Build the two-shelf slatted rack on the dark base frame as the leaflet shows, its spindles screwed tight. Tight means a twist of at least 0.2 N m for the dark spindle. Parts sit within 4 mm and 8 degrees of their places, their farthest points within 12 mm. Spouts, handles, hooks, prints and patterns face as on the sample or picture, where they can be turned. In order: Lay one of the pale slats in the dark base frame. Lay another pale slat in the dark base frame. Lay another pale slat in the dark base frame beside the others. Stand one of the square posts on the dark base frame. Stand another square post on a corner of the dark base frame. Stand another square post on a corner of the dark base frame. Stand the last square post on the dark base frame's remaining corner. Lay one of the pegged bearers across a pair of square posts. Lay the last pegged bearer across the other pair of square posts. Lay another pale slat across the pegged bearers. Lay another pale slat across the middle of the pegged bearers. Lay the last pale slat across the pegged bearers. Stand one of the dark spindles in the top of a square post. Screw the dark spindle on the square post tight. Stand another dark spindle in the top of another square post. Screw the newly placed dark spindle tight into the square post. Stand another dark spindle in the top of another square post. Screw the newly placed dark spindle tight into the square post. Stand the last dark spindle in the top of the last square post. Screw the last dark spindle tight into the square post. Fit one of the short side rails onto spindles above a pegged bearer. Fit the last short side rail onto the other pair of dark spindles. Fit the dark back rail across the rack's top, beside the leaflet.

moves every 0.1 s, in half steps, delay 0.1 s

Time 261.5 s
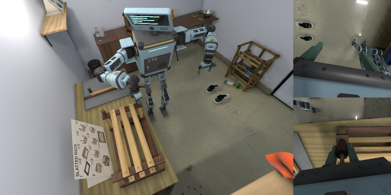C550 R464708410501600501541500409029e398665450 L624740517500600500404500471110e640669591

R500500500500612500500e500496500
R500500500500614500500
R500500500500614498500
R500500500500614498500
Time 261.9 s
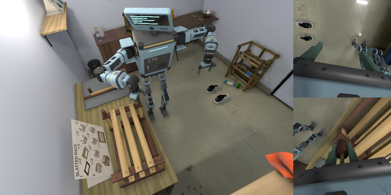C550 R464708410501600500460501409029e398664450 L624740517500600500404500471110e640669591

R500500500500614500500e500496500
R500500500500614500500
R500500500500612498500
R500500500500612498500e500498500
